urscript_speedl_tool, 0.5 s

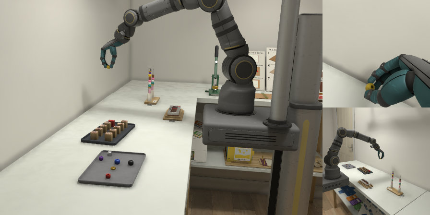R -207 158 1392, 0 100 0, -90 0 43, 9, tips 12 29 104, 20 52 105, 6 50 105. Base. Camera 1174, 1 23 97, 100 -3 0

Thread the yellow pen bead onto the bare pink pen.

speedl(in_tool([-0.263, 0.010, 0.000, 0.00, 0.00, 0.07]), a=5)
rq_move(255)
set_thumb([0.000, 0.000, 0.000])
set_index([0.000, 0.000, 0.000])
set_middle([0.000, 0.000, 0.000])
set_base([0.000, 0.000, 0.000])
